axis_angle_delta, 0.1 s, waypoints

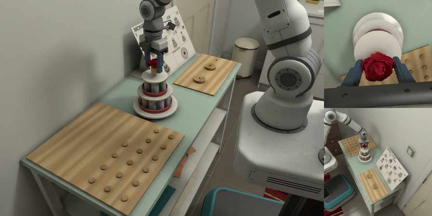R 547 -140 957, 0 0 -100, -88 47 0, 57. Base. Camera 238 690 1447, 25 -75 -62, -95 -32 0

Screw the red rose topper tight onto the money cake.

position: -0.4 0.1 0.0; rotation: 0.00 0.00 1.00 51.6
base: 0.0 0.0 0.1
